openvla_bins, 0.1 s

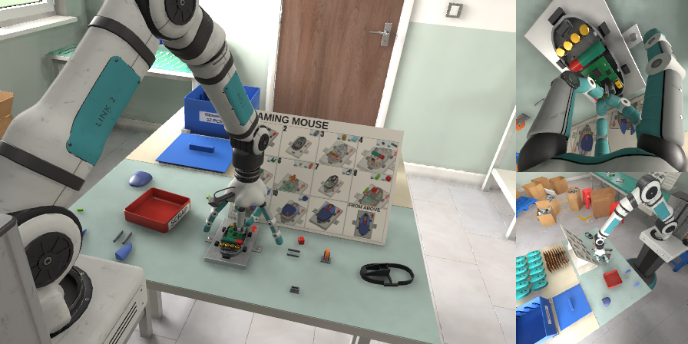R -35 140 1015, -6 86 50, 19 -48 86, 8, tips 0 -11 132, 90 -29 145, 7 10 133, -8 10 133, -95 -31 143. Base. Camera 659, 7 -86 -50

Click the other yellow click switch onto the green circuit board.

128 129 128 128 128 128 0 128 128 128 128 128 128 128 128 128 128 128 128 128 128 128 128 128 128
